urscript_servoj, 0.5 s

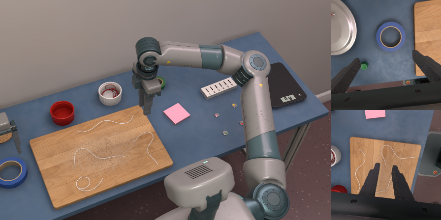R joints 107 27 -84 97 -73 101 -15, 579 -97 197, 0 1 -100, -100 4 0, 30. L joints 93 55 -67 93 93 -115 40, 600 404 171, 0 0 -100, 0 -100 0, 128. Torso joints 606. Camera -355 384 1463, 55 -33 -77, -44 -89 7
servoj([1.8722, 0.4695, -1.4663, 1.6986, -1.2680, 1.7629, -0.2583]) # right
rq_move(196) # right
servoj([1.6159, 0.9562, -1.1620, 1.6314, 1.6277, -2.0113, 0.6940]) # left
rq_move(0) # left
set_torso([0.606])

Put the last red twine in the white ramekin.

servoj([1.8788, 0.4727, -1.4703, 1.6931, -1.2653, 1.7654, -0.2737]) # right
servoj([1.6152, 0.9564, -1.1624, 1.6323, 1.6273, -2.0106, 0.6944]) # left
